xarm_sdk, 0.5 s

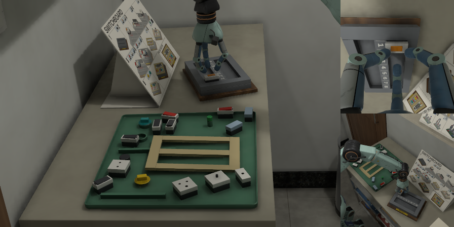R 430 -343 89, 0 0 -100, 98 -20 0, 30, tips 0 -23 147, 21 12 147, -19 11 147. Base. Camera 293 1327 770, 15 -88 -45, -99 -12 -9
arm.set_servo_cartesian([430.1, -343.2, 89.3, -180.0, -0.2, 78.3])
arm.set_gripper_position(180)
arm.move_thumb(0.0, -22.7, 146.7)
arm.move_index(21.0, 11.9, 146.5)
arm.move_middle(-19.5, 11.0, 147.0)
base.move(0.0, 0.0, 0.0)

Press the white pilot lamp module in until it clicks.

arm.set_servo_cartesian([430.0, -342.7, 77.6, -180.0, -0.2, 78.3])
arm.set_gripper_position(128)
arm.move_thumb(0.0, -19.0, 145.4)
arm.move_index(16.1, 8.9, 145.2)
arm.move_middle(-13.6, 8.0, 144.6)
base.move(-0.3, -0.1, 0.0)
